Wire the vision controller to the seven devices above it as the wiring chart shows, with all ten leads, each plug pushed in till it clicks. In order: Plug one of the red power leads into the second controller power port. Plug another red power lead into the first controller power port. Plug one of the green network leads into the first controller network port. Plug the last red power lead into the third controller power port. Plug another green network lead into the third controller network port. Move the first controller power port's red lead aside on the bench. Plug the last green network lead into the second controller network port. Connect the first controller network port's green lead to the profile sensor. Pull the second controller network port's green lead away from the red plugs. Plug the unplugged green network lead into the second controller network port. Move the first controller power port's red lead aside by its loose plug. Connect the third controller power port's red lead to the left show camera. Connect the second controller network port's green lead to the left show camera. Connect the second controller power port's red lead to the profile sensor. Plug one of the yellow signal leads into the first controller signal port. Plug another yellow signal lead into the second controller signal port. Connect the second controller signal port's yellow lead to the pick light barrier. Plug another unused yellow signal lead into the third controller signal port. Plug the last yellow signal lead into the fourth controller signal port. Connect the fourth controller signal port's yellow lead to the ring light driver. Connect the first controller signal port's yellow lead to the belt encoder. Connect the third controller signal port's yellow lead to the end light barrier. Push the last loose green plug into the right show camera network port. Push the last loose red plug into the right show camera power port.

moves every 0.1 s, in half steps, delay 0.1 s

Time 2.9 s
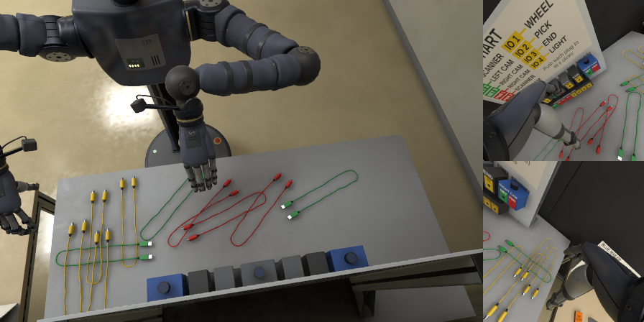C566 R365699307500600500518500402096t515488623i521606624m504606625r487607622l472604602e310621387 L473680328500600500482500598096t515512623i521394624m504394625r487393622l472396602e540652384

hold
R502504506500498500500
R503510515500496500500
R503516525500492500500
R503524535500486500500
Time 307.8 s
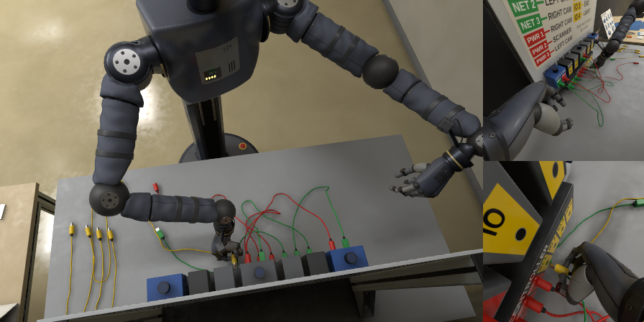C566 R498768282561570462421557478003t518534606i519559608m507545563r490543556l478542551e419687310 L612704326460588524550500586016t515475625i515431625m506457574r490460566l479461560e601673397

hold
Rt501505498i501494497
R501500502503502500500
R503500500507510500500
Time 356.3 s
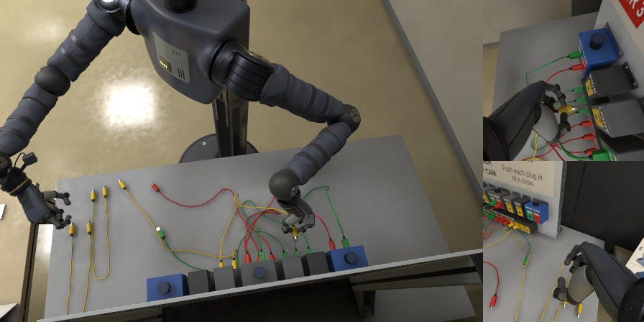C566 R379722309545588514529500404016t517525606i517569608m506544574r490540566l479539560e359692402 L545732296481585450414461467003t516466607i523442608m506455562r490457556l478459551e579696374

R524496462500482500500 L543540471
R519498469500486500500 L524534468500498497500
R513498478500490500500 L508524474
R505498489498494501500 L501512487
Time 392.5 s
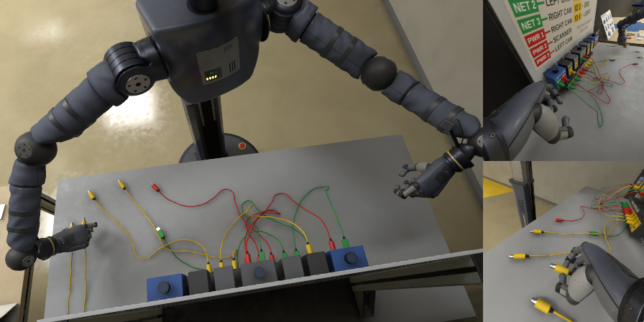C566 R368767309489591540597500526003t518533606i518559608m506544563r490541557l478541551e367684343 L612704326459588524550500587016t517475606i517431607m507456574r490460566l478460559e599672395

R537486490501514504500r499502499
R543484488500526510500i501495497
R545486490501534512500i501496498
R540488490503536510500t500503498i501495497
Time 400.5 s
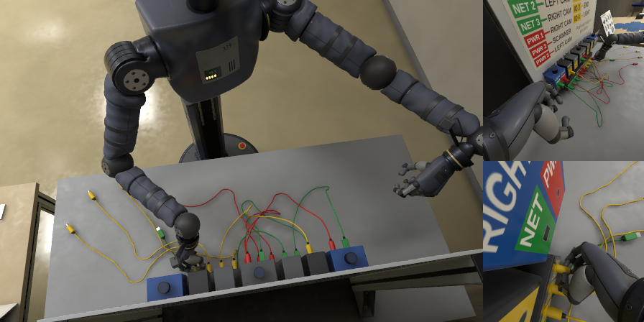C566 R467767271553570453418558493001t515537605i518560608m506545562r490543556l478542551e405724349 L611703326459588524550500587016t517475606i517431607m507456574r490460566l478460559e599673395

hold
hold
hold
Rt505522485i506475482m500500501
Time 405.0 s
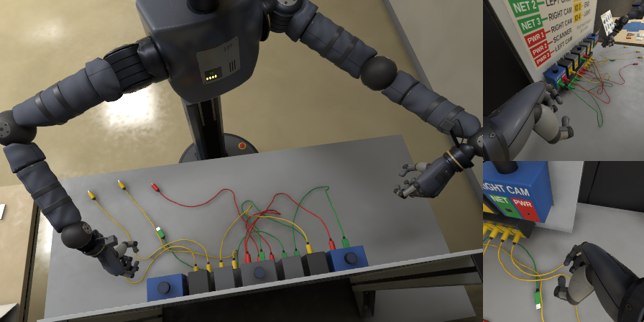C566 R420755283546581536508537407013t517527606i518567608m506544574r490540566l479539560e359671350 L612704326459588524550500587016t517475606i517431607m507456574r490460566l478460559e599672395

R471502508496462498500
R473502507497462500500
R473502507499462498500
R472500506499462498500
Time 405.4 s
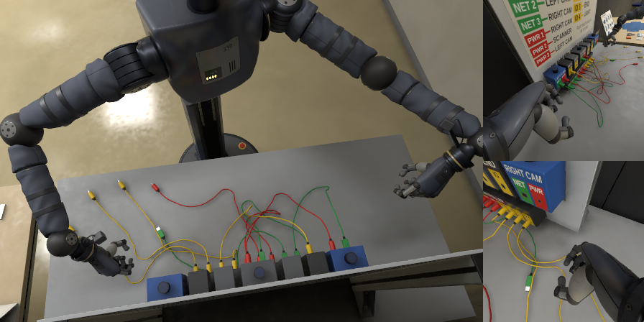C566 R412755285534582547538534414013t517527606i518567608m506544574r490540566l479539560e360678352 L612704326459588524550500587016t517475606i517431607m507456574r490460566l478460559e599672395

R470500507498462497500
R471502508498462497500
R473502507499462498500
R473500507499462498500
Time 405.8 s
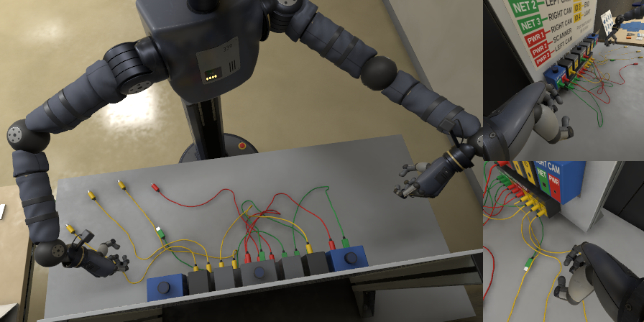C566 R406755287521582554562531428013t517527606i518567608m506544574r490540566l479539560e363682349 L612704326459588524550500587016t517475606i517431607m507456574r490460566l478460559e599672395

R473502507498462497500
R473502507498462497500
R473502507499462498500
R473502510499462498500
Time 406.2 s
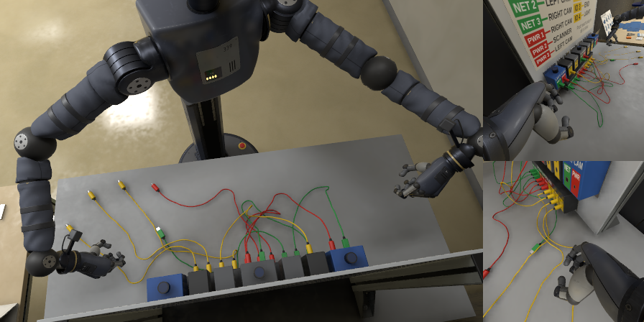C566 R400756289509582556579529446013t517527606i518567608m506544574r490540566l479539560e365685346 L612704326459588524550500587016t517475606i517431607m507456574r490460566l478460559e599672395

R473502510498462497500
R473502510498462497500
R473502510498462497500
R471502508498464497500
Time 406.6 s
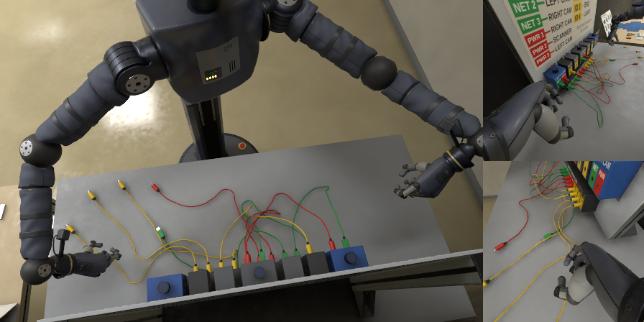C566 R393756291494583555592526470013t517527606i518567608m506544574r490540566l479539560e369687343 L612704326459588524550500587016t517475606i517431607m507456574r490460566l478460559e599672395

R471502508499464496500
R473502510499462496500
R473502510499462496500
R473502510498462494500
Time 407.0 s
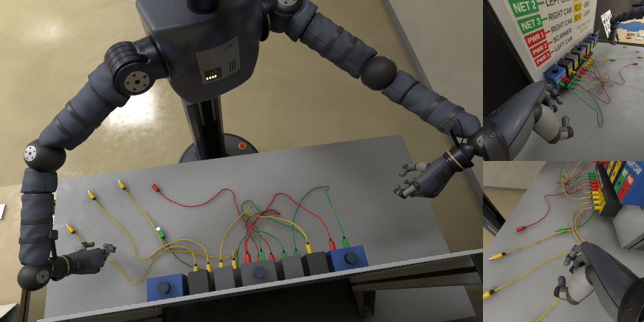C566 R386757293480584550597522501013t517527606i518567608m506544574r490540566l479539560e372688339 L612704326459588524550500587016t517475606i517431607m507456574r490460566l478460559e599672395

R471502511498464494500
R471502511501464494500
R470504510501462494500
R471504508500462493500
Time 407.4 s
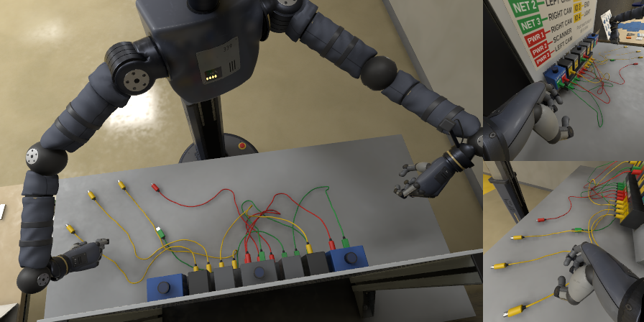C566 R379758295471586542594517528013t517527606i518567608m506544574r490540566l479539560e374688337 L612704326459588524550500587016t517475606i517431607m507456574r490460566l478460559e599672395

R471504511500464493500
R471504511501464492500
R469504512502464493500
R470504510502464493500
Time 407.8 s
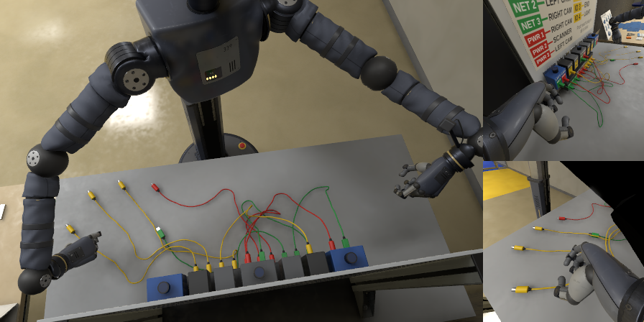C566 R372759297466588534584512554013t517527606i518567608m506544574r490540566l479539560e374688336 L612704326459588524550500587016t517475606i517431607m507456574r490460566l478460559e599672395

R470506510502462493500
R470506510504462492500
R467506512504464492500
R463508514504464492500
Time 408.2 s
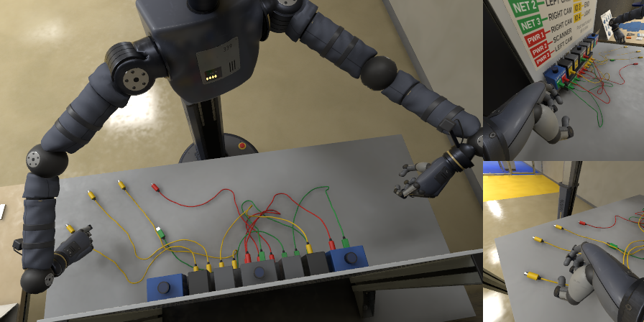C566 R366760298463589526568506573013t517527606i518567608m506544574r490540566l479539560e374687336 L612704326459588524550500587016t517475606i517431607m507456574r490460566l478460559e599672395

R460516517504468492500
R455528520504476495500
R460534520503484498500
R475532516
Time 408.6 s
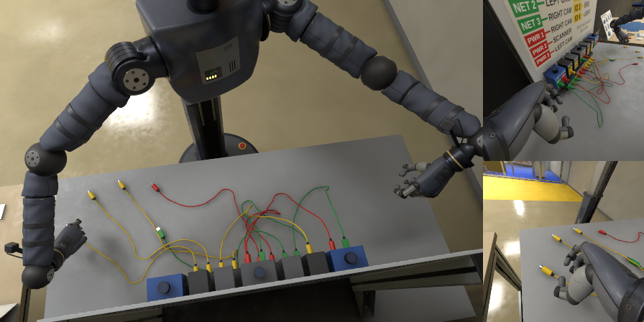C566 R356765302463591520548500588013t517527606i518567608m506544574r490540566l479539560e373688337 L612704326459588524550500587016t517475606i517431607m507456574r490460566l478460559e599672395

R488524511500498500500
R496512505
hold
hold
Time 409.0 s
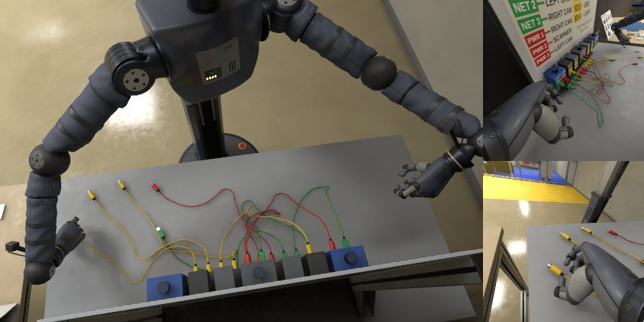C566 R353769304462591520546500589013t517527606i518567608m506544574r490540566l479539560e374690337 L612704326459588524550500587016t517475606i517431607m507456574r490460566l478460559e599672395

R495512514
R489526523
R491534519
R495534511
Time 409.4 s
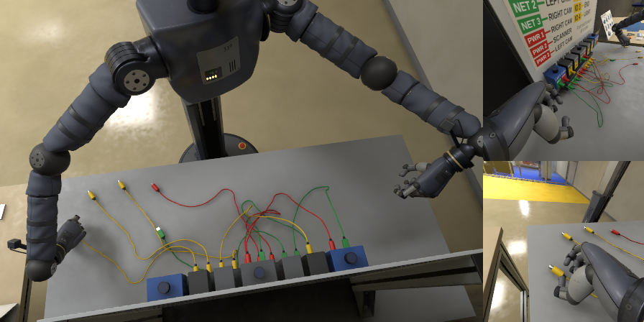C566 R352773307462591520546500589013t517527606i518567608m506544574r490540566l479539560e374692339 L612704326459588524550500587016t517475606i517431607m507456574r490460566l478460559e599672395

R498528504
R500520500
R500510500
hold
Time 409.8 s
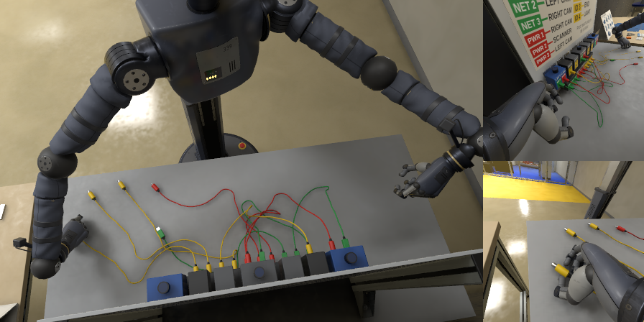C566 R352778308462591520546500589013t517527606i518567608m506544574r490540566l479539560e377695338 L612704326459588524550500587016t517475606i517431607m507456574r490460566l478460559e599672395

hold
Rt500504500i500496500
Rt500505500i500495500
Ri500495500
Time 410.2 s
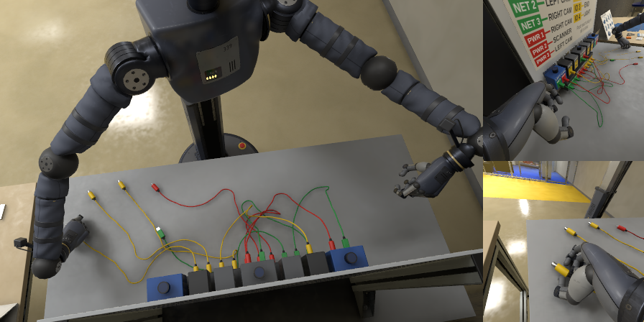C566 R352779308462591520546500589010t518529606i518565608m506544574r490540566l479539560e377695338 L612704326459588524550500587016t517475606i517431607m507456574r490460566l478460559e599672395

Ri501495500
Ri501495500
Rt500498500i500499500
Rt500502498i500497498m500500499r500500499l500500499
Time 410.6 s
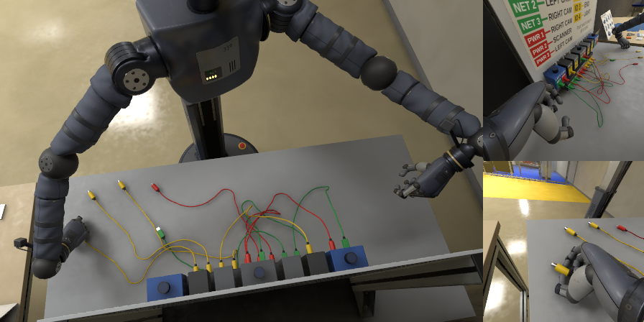C566 R352779308462591520546500589005t518532606i518560608m506544574r490540566l479539560e377695338 L612704326459588524550500587016t517475606i517431607m507456574r490460566l478460559e599672395

Rt501508496i501493495m500500497r500500497l500500497
Rt501509496i502492495l501500497
R500492500t500506498i501493497m500500497r500500497
R500482500t501504499i501495498m500500497r500500497l501501498
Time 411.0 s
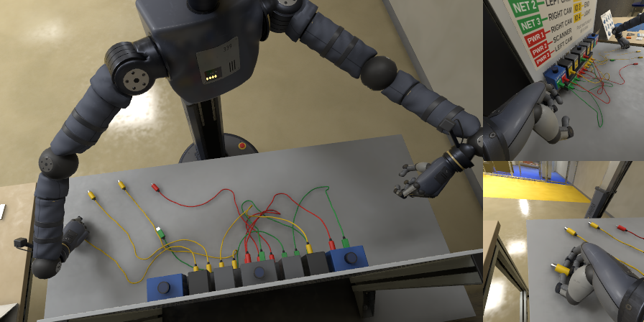C566 R352779308462591520546500589003t518533605i518559607m507544572r490540564l479539557e377695338 L612704326459588524550500587016t517475606i517431607m507456574r490460566l478460559e599672395

R500474500m500500497l500500498
R500466500m500500497r500500497l500500498
R500456500m500500497r500500497l500500498
R500452500
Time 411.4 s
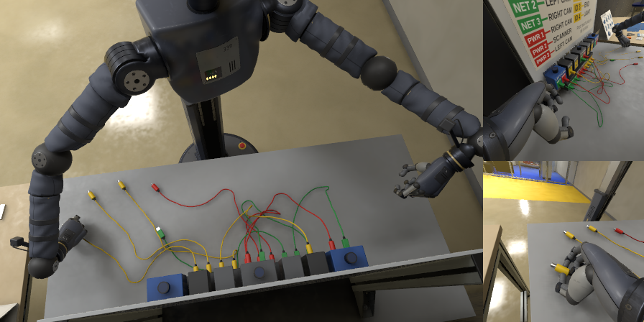C566 R352772308462591519546500589003t518534606i519559607m507544567r490540560l479540555e371689340 L612704326459588524550500587016t517475606i517431607m507456574r490460566l478460559e599672395

R501468502i501494498m500500497r500501497l500501498
hold
hold
R499500498t500503498m500501498r499501499l500501499
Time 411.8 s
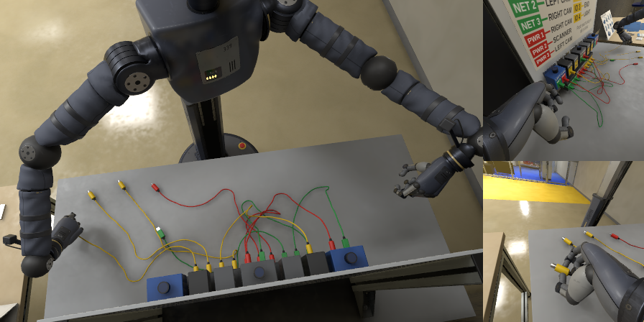C566 R352767308462591519546500589003t518534606i519559608m507544564r490541557l479541552e369685341 L612704326459588524550500587016t517475606i517431607m507456574r490460566l478460559e599672395

R502498499
R516492498e495488496
R534482495r500502499
R555468490497496500500
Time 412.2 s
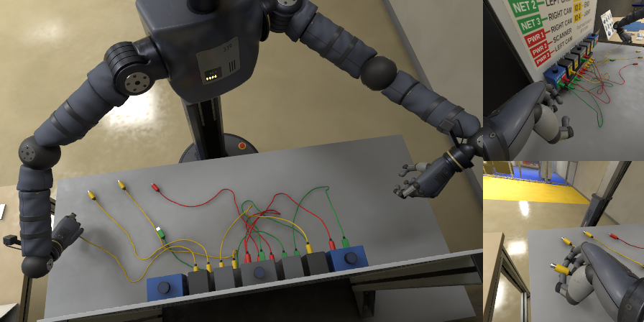C566 R353766308462591520546500589003t518534605i519559608m507545563r490542556l478542552e369685341 L612704326459588524550500587016t517475606i517431607m507456574r490460566l478460559e599673395

R573460488496494501500
R587454486494492499500t500504498i501493496
R592450487492488499500t500505498i501492496
R595450488489488498500t500506497i501491495
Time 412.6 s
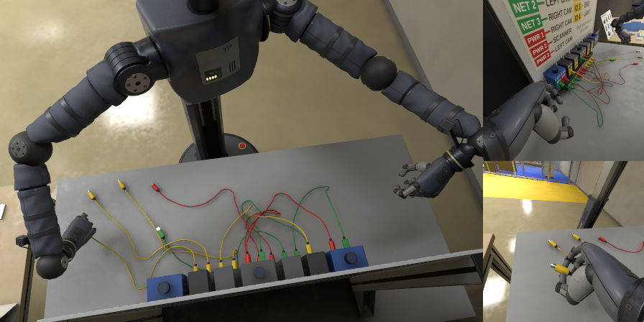C566 R371756305461591514541504591003t518534605i519559608m507545562r490543556l478542551e366677341 L612704326459588524550500587016t517475606i517431607m507456574r490460566l478460559e599673395

R595452488489488495500t501507497i502490495
R596454489488488494500t501509496i502489494
R596454492486490495500t501510495i502488493
R598458495485490493500e511498485
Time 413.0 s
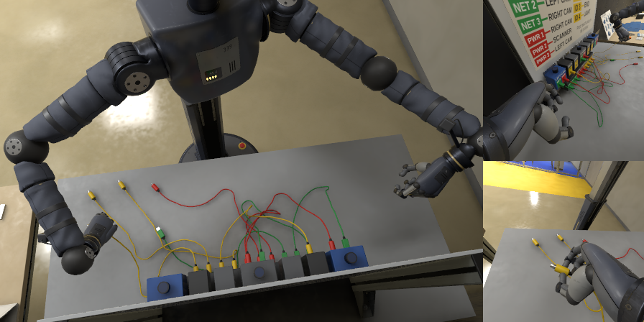C566 R392746302463593501532512594003t518534605i518559608m507545562r490543556l478542551e367677339 L612704326459588524550500587016t517475606i517431607m507456574r490460566l478460559e599673395

R598460498483490490500
R599462500482490489500
R600466504481490487500e519512481
R599466507482490486500e522512479
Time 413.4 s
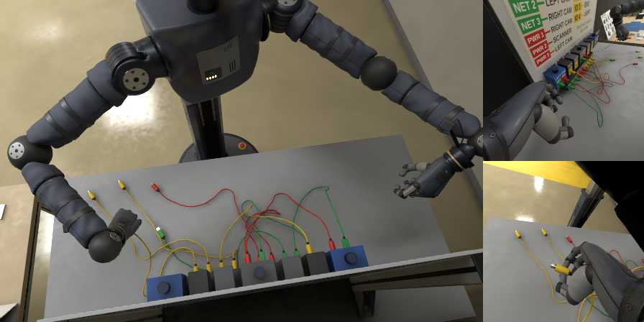C566 R415737301470594486526523594003t518534605i518559608m507545562r490543556l478542551e371678335 L612704326459588524550500587016t517475606i517431607m507456574r490460566l478460559e599672395

R599468507481488484500e527514476
R600470508483486483500e532516472
R600472511483482483500e540524470
R601474513483478483500e544520468
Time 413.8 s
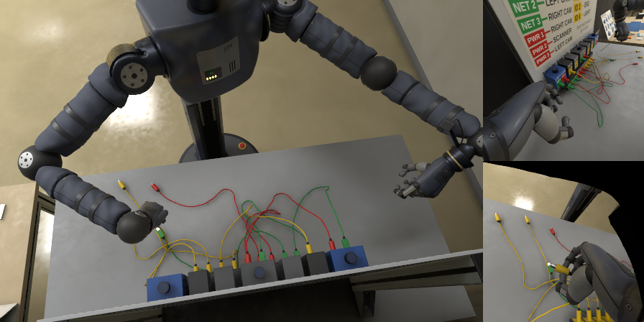C566 R437730302482594470519533592003t518534605i518559608m507545562r490543556l478542551e378683329 L612704326459588524550500587016t517475606i517431607m507456574r490460566l478460559e599672395

R599476514485476483500t501508497i502490494l500500499e550516463
R597476514487472485500t501509496i502489493e553510461
R593478512485470486500e559510462
R589482509487466489500e560502461
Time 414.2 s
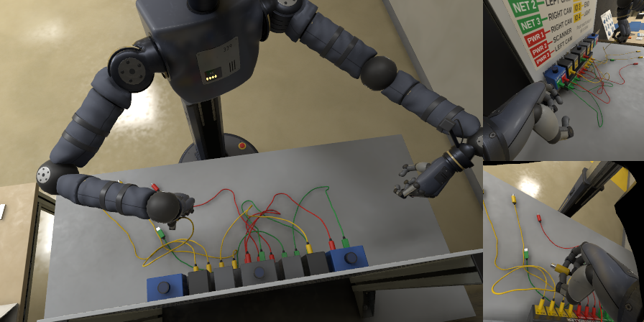C566 R457725304498591459508541591003t518534605i518559608m507545562r490543556l478542551e387685322 L612704326459588524550500587016t517475606i517431607m507456574r490460566l478460559e599672395

R581486510489466491500e561500465
R575486507488466494500e560492466
R571490505488464497500t501508496i502490494e561488468
R565492504489464498500t501509496i502489494e558482470
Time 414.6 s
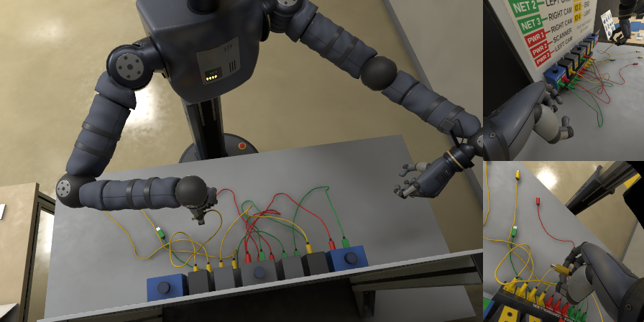C566 R478721306517586451485551584003t518534605i518559607m507545562r490543556l478542551e404684312 L612704326459588524550500587016t517475606i517431607m507456574r490460566l478460559e599673395

R561494502488466501500t501508496i502490494e556482474
R557494500488466501500t501509496i503489494
R556496501488464501500t501508496i502490494e551486482
R553498501487464502500t501506497i501491495e549476482
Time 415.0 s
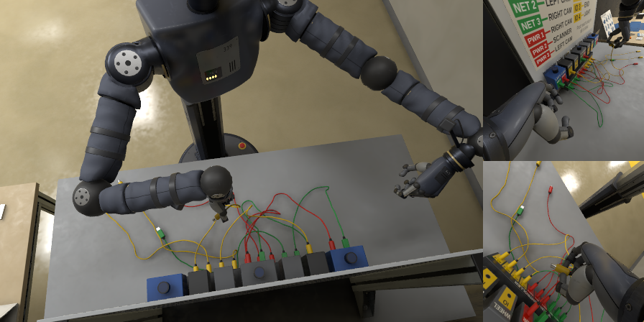C566 R492720306530581450463558572003t518534605i521559608m507545562r490543556l478542550e416681307 L612704326459588524550500587016t517475606i517431607m507456574r490460566l478460559e599672395

R552500497487466502500t501505498i500492495e547482486
R549502496487466502500t501504498i501493496
R548504495485466503500t500502499i500494497
R545506494484466502500i500494497
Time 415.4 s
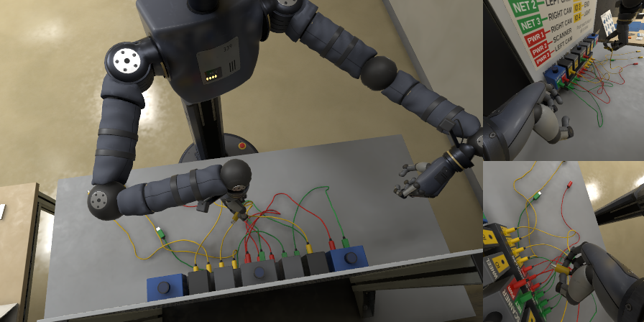C566 R503720306540578451446563556003t518534606i519559608m507545562r490543556l478542550e424678305 L612704326459588524550500587016t517475606i517431607m507456574r490460566l478460559e599673395

R545508494484466502500
R543510491484468502500
R542512489484468505500
R538516487482468503500
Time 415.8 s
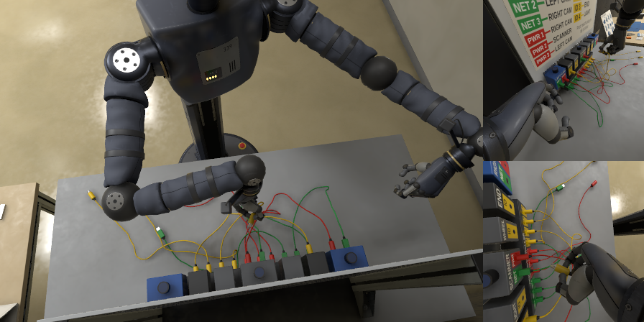C566 R513722304551573454433567533003t518534606i518559608m507545562r490543556l478542550e433678305 L612704326459588524550500587016t517475606i517431607m507456574r490460566l478460559e599672395

R539518486482468503500t500504498i501493496
R540520483482468503500
R543522481483468500500t501505498i502492496
R550532473483468500500t501506497i502491495
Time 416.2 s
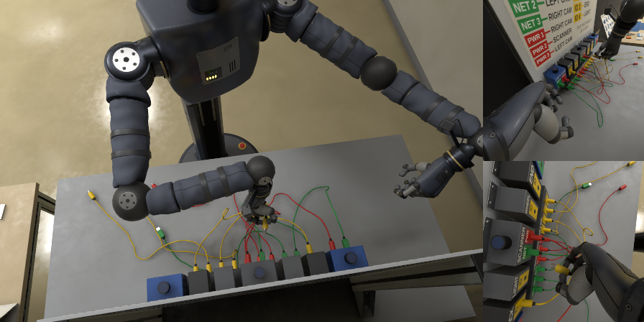C566 R523726301560569458426568506003t517534606i518559608m507545562r490543556l478542550e439677305 L612704326459588524550500587016t517475606i517431607m507456574r490460566l478460559e599672395

R557540466483472500500t501508496i502490494
R549544459490482500500t501509496i502489494
R533542456496492501500t501510495i502488493
R516534464
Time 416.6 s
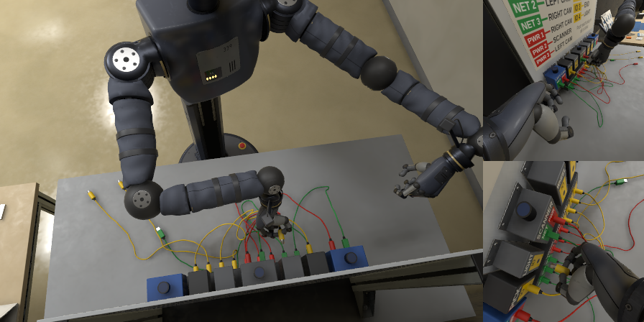C566 R535734294567565464427567484003t518534606i519559607m507545562r490543556l478542550e445679306 L612704326459588524550500587016t517475606i517431607m507456574r490460566l478460559e599672395

R504524475
R499512486t501508497i502490495
Rt501504499i501494497
Rt501503499i501495497
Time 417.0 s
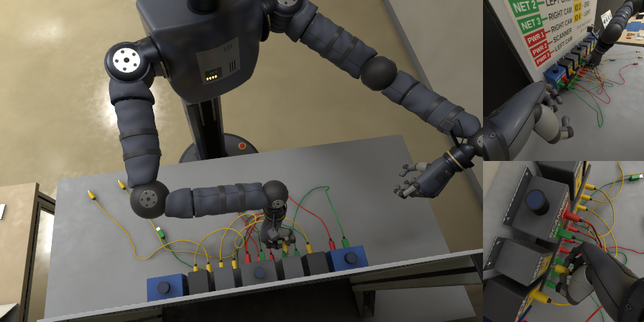C566 R537739287567564464427566482003t517534606i518559608m507545562r490543556l478542550e447681307 L612704326459588524550500587016t517475606i517431607m507456574r490460566l478460559e599672395

hold
hold
R500498497502502499500
R501496494503504498500
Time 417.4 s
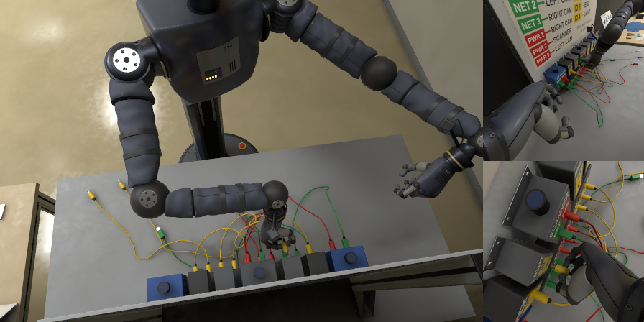C566 R537739287567564464427566483004t518533606i518559608m507545562r490543556l478542550e447681307 L612704326459588524550500587016t517475606i517431607m507456574r490460566l478460559e599672395

R502496493
R501498492
R501498492
R501498492
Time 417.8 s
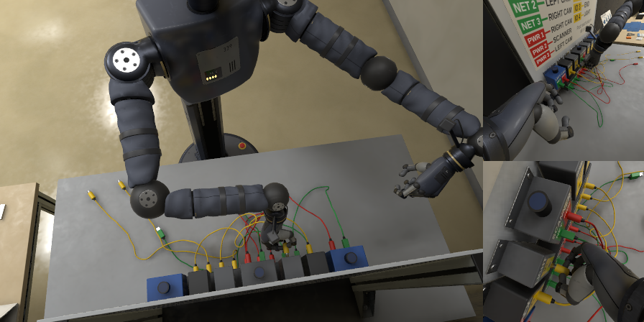C566 R537739286567564464428567485004t518533606i518559608m507545562r490543556l478542550e447680307 L612704326459588524550500587016t517475606i517431607m507456574r490460566l478460559e599672395

R501498492
R500500493
R500500493i501494497
Rt501505497i502492496
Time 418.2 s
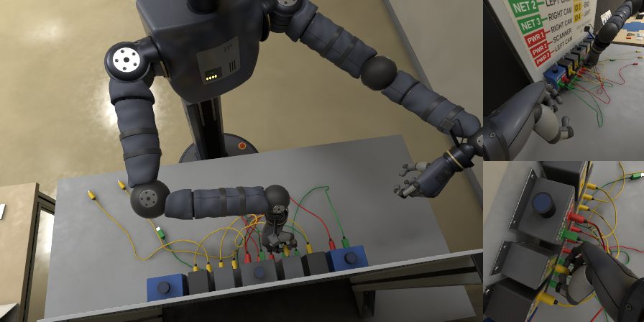C566 R538739285567564464428567485003t518533606i518559607m507545562r490543556l478542550e447680307 L612704326459588524550500587016t517475606i517431607m507456574r490460566l478460559e599672395

Rt501506497i502491496
Rt501508497i502490495
R499498496500502500500t502511495i502487493m500500501l501500501
R501496492497504500500t503519489i504480487r500499501
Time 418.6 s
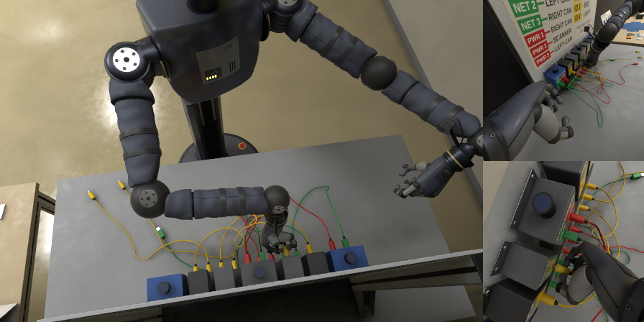C566 R537739284567564464428567485003t517534606i519559607m507545562r490543556l478542550e447680307 L612704326459588524550500587016t517475606i517431607m507456574r490460566l478460559e599672395

R504496485496504501500t504524485i505477483
R506494481494504499500t504524485i505476482
R506492481494504499500t504524485i506476483r500501499
R505492476493504498500m500500499
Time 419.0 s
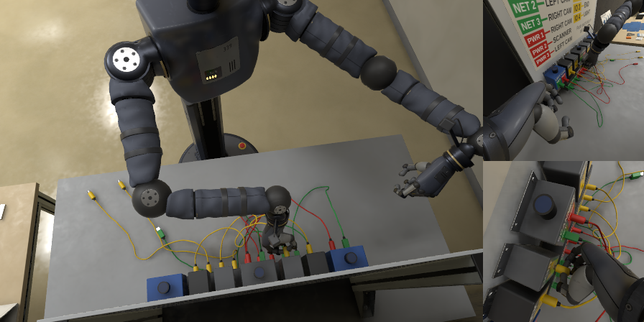C566 R538739283566564460427567486002t517535605i518559607m507545563r490542557l478542551e449680307 L612703326459588524550500587016t517475606i517431607m507456574r490460566l478460559e599672395

R504492472493504498500i506475482
R505492469493506498500
R504490472492506499500
R506490471
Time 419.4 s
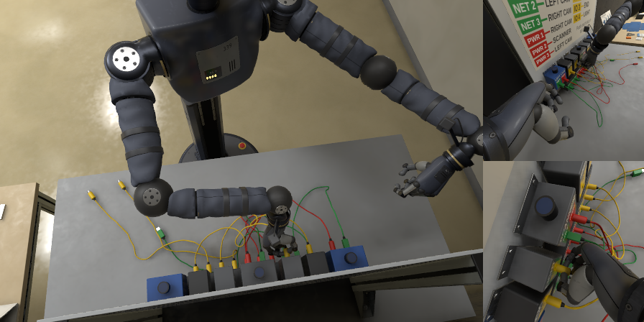C566 R538738282565562456427567486001t516536605i518560608m507545562r490543556l478542551e450681308 L612703327459588524550500587016t517475606i517431607m507456574r490460566l478460559e599672395

R506490474
R503492483
R498498494
R496498495
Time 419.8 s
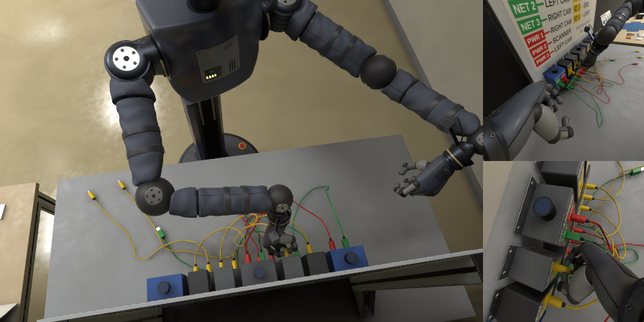C566 R538738282565561454427567486001t516536605i518560608m507545562r490543556l478542551e450681308 L612703326459588524550500587016t517475606i517431607m507456574r490460566l478460559e599672395

hold
hold
hold
hold
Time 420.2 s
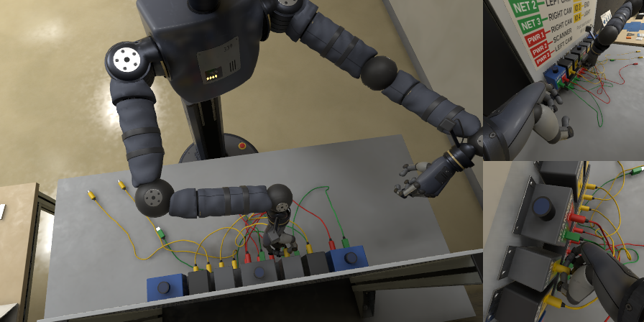C566 R538738282565561454427567485001t517536605i518560608m507545562r490543556l478542551e450681307 L612704326459588524550500587016t517475606i517431607m507456574r490460566l478460559e599672395

hold
Rt504521487i506476484m500500501r500499501
Rt502509494i503488492m500499505r500500503l500500502
Rt501496500i500503498m500498508r500496506l501497505
Rt500490502i499509499m500500506r500498505l500498504
Rt500489503i498510500m500500506r500499504
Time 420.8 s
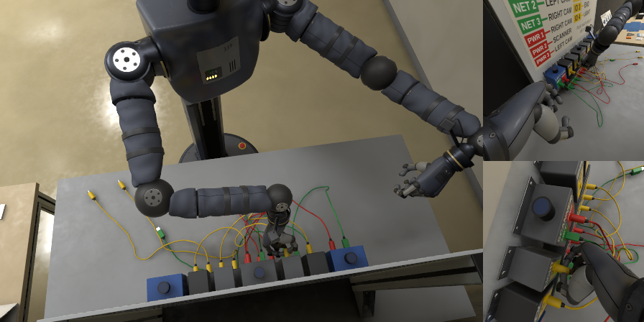C566 R538738281565560454427567485004t517534605i519562607m507543569r490541560l479540555e450681308 L612704326459588524550500587016t517475606i517431607m507456574r490460566l478460559e599672395

Rt500492502i498507501m500500505r500500504l500500502
Rt500498500i499502501m500500502r500500505
Ri500499500m499500503r500500505
Rr499500505l500500502
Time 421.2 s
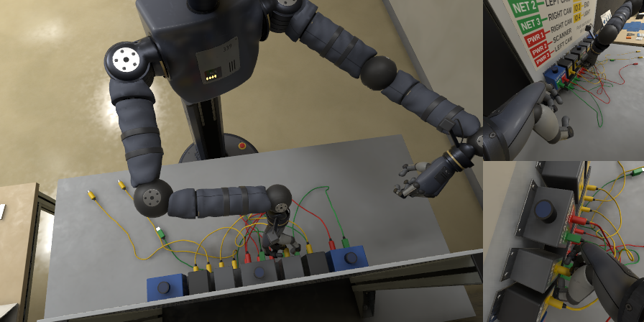C566 R538738281565560454427567485017t517525607i517570608m506543573r490540566l478539557e449680307 L612703326459588524550500587016t517475606i517431607m507456574r490460566l478460559e599672395

Rm500500503
hold
R499504498m500501502r500500501l501500501
hold
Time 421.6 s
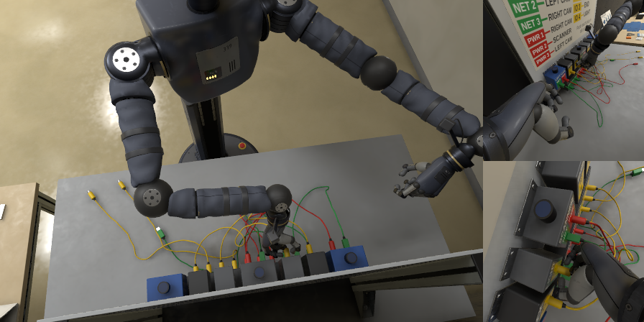C566 R538738281565560454427567485016t517525607i517569608m506543574r489540569l478539559e449680307 L612703326459588524550500587016t517475606i517431607m507456574r490460566l478460559e599672395

hold
R495496504m500501502r501500500
R488484514r501500499
R476468528m500500499
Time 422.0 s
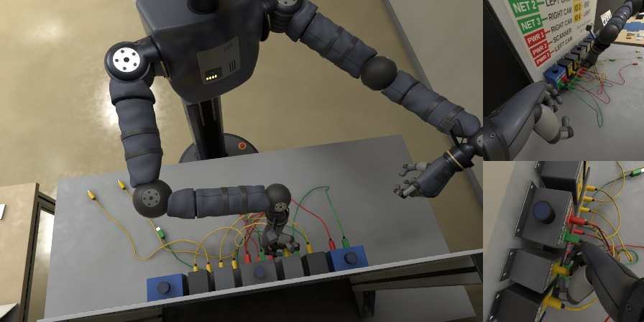C566 R536736282565560454427567485016t517525607i517569608m506544576r490540569l479539560e448680307 L612704326459588524550500587016t517475606i517431607m507456574r490460566l478460559e599672395

R458450541500502500500r500500498
R441450548504510502500
R427464549506520505500
R425480543508530507500r500500499
